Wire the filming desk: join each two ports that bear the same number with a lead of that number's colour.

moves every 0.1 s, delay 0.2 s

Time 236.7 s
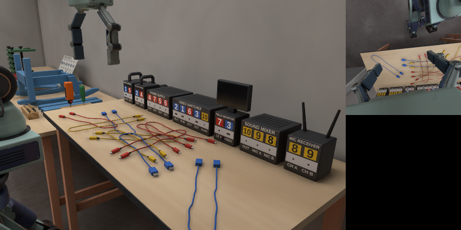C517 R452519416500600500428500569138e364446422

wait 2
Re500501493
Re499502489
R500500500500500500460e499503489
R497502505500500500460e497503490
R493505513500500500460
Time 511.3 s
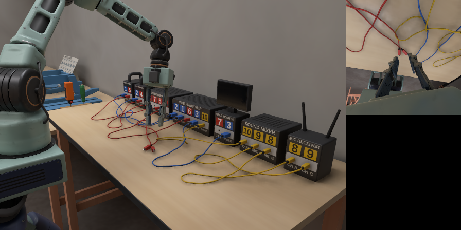C517 R480578481489595472593500463034e415469474

R496520497500509500500
R499518499
R500512500
R500505500
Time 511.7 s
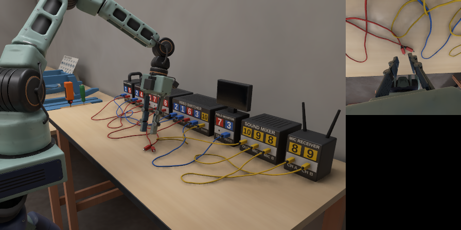C517 R476583479482595475581500441034e416471476

R500501500
hold
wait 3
R497503495500499500483
R493506490500498500500
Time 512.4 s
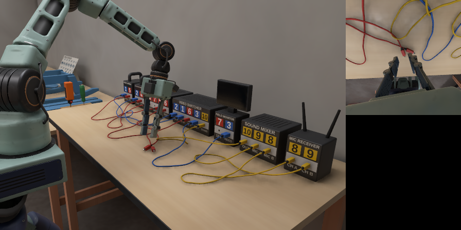C517 R477586479482595475581500441034e417473478

R492509488501497500500
R493513488500497500500
R496517492
R498520498
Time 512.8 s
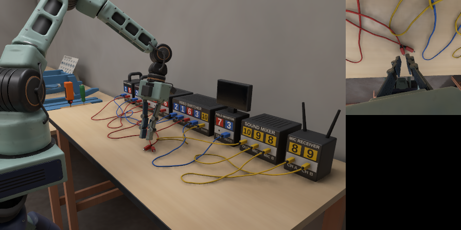C517 R474589476483595475583500444017e416471477

R500516500
R500509500501500500506
R500504500
hold
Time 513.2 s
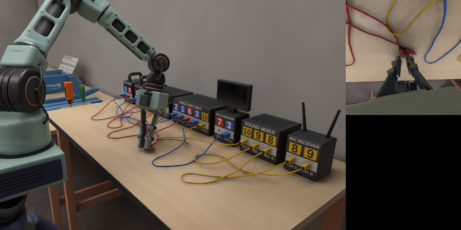C517 R473596474483595474583500445017e418474479

hold
R500500501
R503500504
R505500508
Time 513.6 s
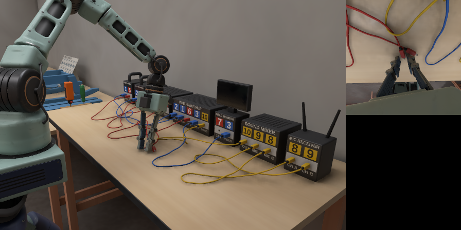C517 R473597474483595475583501445023e418474479

R506500509
R506500508500500500477
R504500505
R501500502
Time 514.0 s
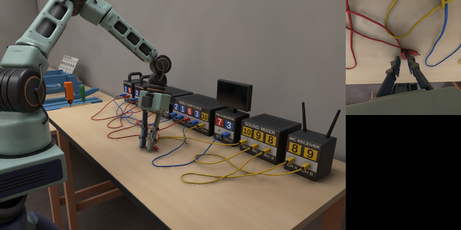C517 R474597476483595475583500445023e419476480

hold
hold
hold
hold
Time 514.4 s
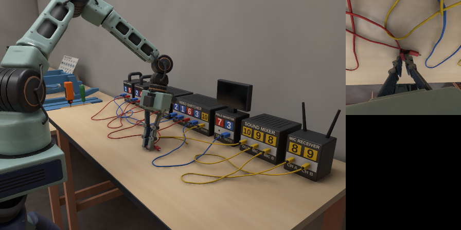C517 R476597478483595475583501445011e420477481

hold
R500500500500500500510
R500500500500500500509
hold
hold
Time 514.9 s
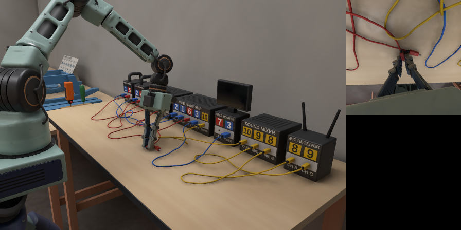C517 R476597478483595475583501445011e420477481

R502500503
R504500506
R504500507499500500480
hold
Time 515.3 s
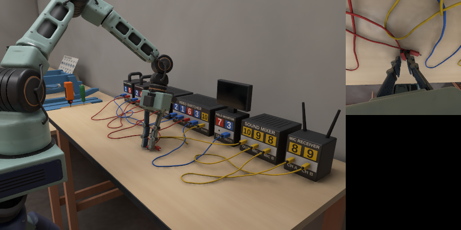C517 R476597478483595475583501445020e420477481

hold
hold
hold
hold
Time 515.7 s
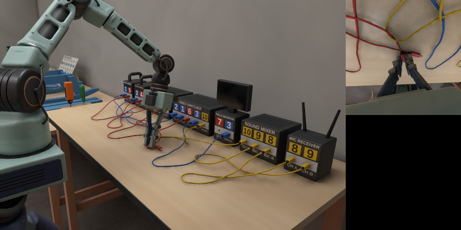C517 R477597480483595474583500445011e420478482

hold
hold
R500500500500500500510
R500500500500500500509
hold
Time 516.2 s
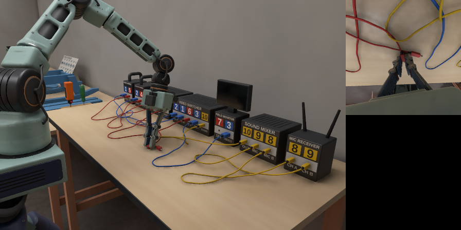C517 R477597480483595474583500445011e420478482

hold
R501500501
R502500502
R502500503500500500480
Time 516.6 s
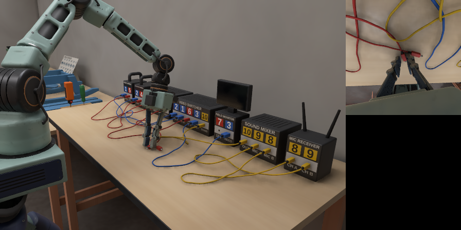C517 R477597480483595474583500445020e420478482

hold
hold
hold
hold
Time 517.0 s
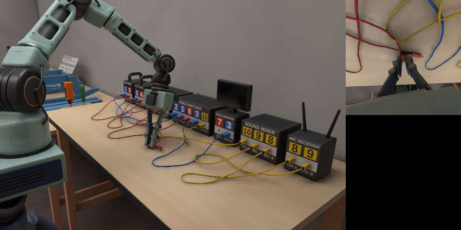C517 R478597481483595474583500445011e421479482

hold
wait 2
R500500500500500500510
R500500500500500500509
hold
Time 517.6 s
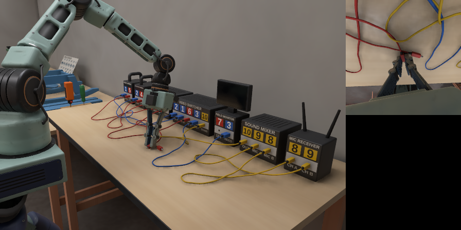C517 R478597481483595474583500445011e421479482

hold
R501500501
R502500502
R502500502500500500480
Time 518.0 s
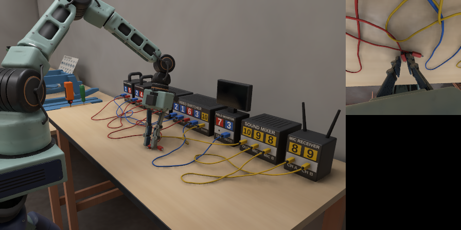C517 R478597481483595474583500445020e421479482

hold
hold
hold
hold
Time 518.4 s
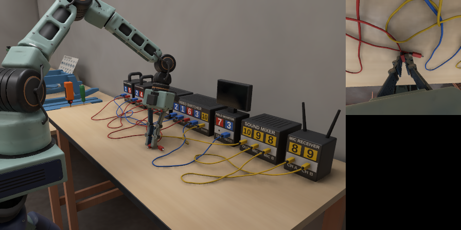C517 R478597482483595474583500445011e421479482

hold
hold
hold
R500500500500500500523
hold
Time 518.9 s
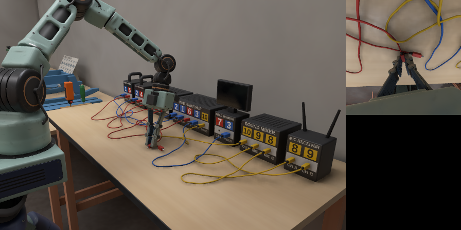C517 R478597482483595474583500445011e421479482

hold
hold
hold
hold
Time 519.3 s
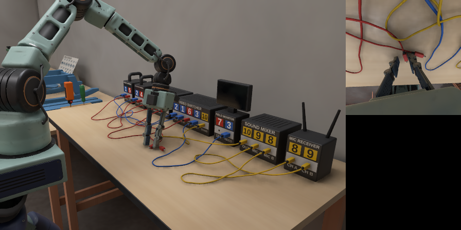C517 R478597482483595474583500445034e421479482

R500495500
R500486500
R499479500
R499477500e492490494
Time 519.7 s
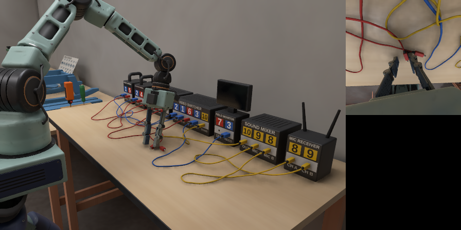C517 R478596482483595474583500445034e421479482

R500482500
R501490500500500500500
R500495500
hold
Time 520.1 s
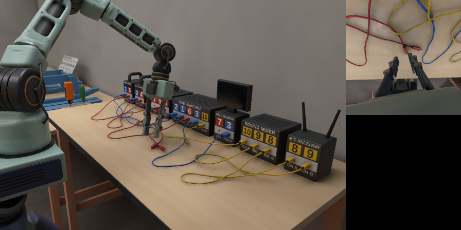C517 R478587482483595475583500445034e418474479

hold
hold
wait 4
R502503497500497500488
R504507495500494500500
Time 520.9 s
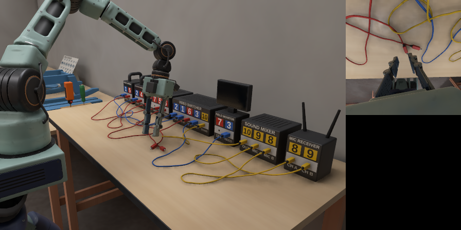C517 R478586482483595475583500445034e418474479

R504510494500494500500
R504512494499494500500
R503516496
R502519499
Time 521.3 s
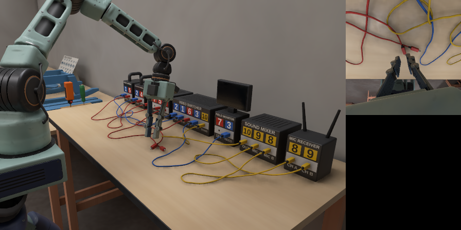C517 R479589480485595474587500450022e419474479

R500516500
R500510501
hold
hold
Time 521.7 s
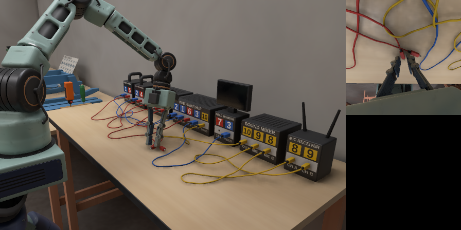C517 R480596479485595472588500453022e421478482

R502500504
R504500507501500500478
R503500506
hold
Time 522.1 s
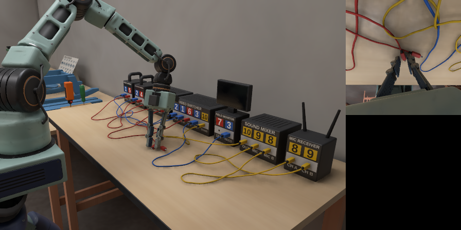C517 R480597480486595472588500453022e421479483

hold
hold
hold
hold
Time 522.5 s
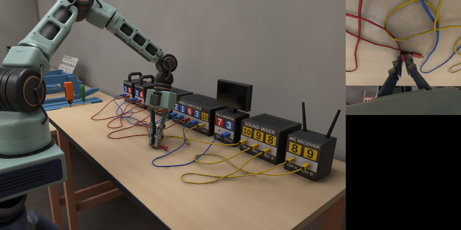C517 R481597481485595473588500453011e422480483

hold
R500500500500500500510
R500500500500500500509
hold
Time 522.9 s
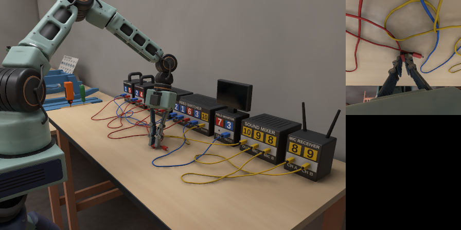C517 R481597481485595473588500453011e422479483

hold
R500500501
R501500503
R502500503500500500480
hold
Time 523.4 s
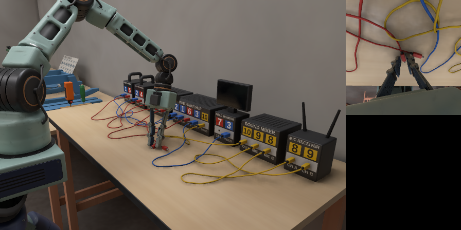C517 R481597481485595473588500453020e422479483

hold
hold
hold
hold
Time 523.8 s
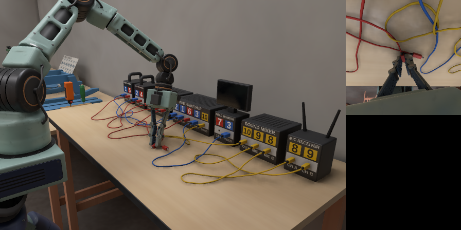C517 R482597482485595473588500453011e422480483

hold
hold
R500491500
R500480500500499500500
R502468500500495500500
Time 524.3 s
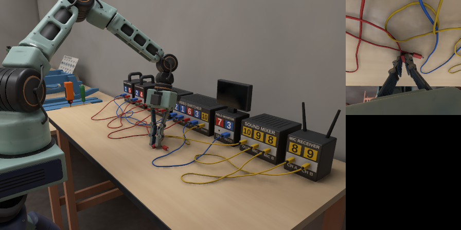C517 R482597482485595473588500453011e422480483

R506462499499489500500
R513467500499478500500
R520477501499468500500
R524489501499461500500
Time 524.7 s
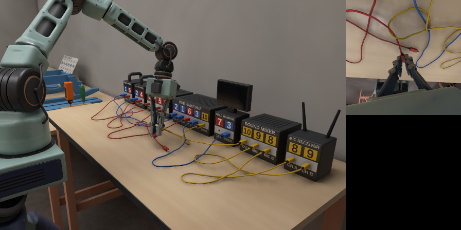C517 R483585482488595472592500461011e419474478

R525497500500459500500
R525500501500458500500
R525500501500458500500
R525500501500458499500
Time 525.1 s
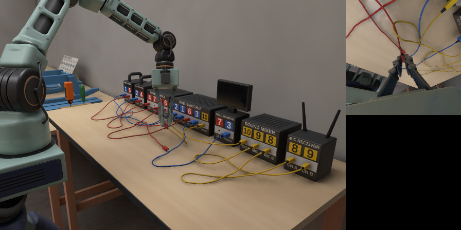C517 R493579482504595469599500515011e419469474

R526499501501458500500
R525499501500458500500
R525500501500458500500
R524500502500458500500
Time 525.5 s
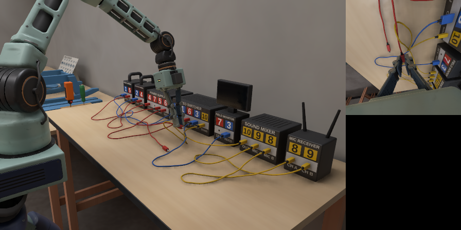C517 R504579483522595478570500571011e422464467

R525500501500457500500
R524500501501458500500
R524500501501458500500
R524500502500459500500
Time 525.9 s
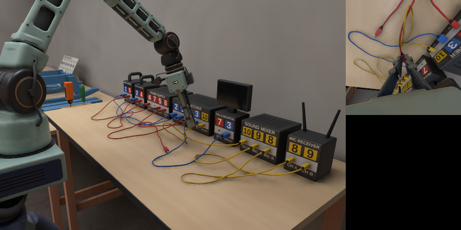C517 R513579484530595493521501598011e430460456

R523502502500462500500
R521510505500471500500
R519518507500482500500
R515521509500491500500
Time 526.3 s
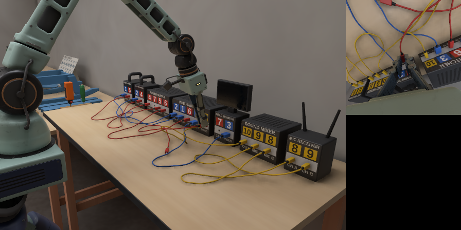C517 R525579485528595514454500589011e443460443

R511517507
R507509504
R504503503
hold
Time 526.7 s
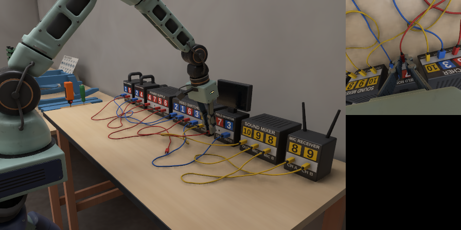C517 R531586488524595518440500580011e453466443

hold
R500499500
hold
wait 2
R502499502499499501500
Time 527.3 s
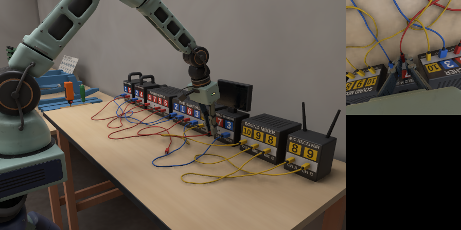C517 R533587489525595519440500580011e454467444

R504499504
R505499505499500501500
R507500506
R509500507
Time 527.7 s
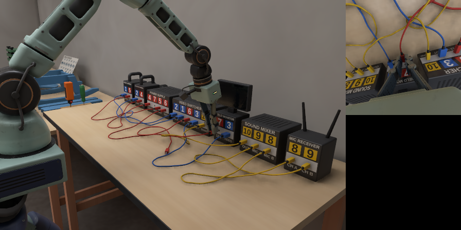C517 R534587490524596518439500580011e455468444

R510500508
R512499510
R514499511
R512499509
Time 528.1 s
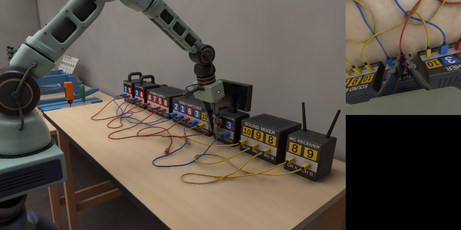C517 R536587492522596516440500580011e457470446

R510499508
R504499504
R499499500
R498499499
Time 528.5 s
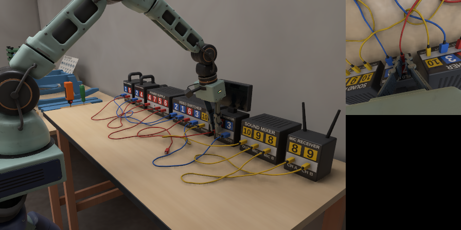C517 R537587493521597516440500580011e458472447

R498499499
hold
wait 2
R498499500500500500523
hold
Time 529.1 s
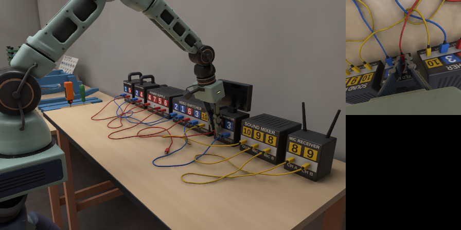C517 R537587493524596517440500580011e457470446

hold
R500500499
hold
hold
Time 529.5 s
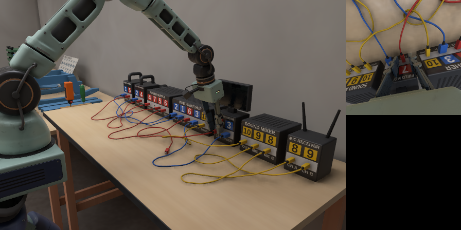C517 R536587493524596517440500580034e456470446

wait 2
R496493497
R490486493
R484480489500505500500
R480479487500511500500
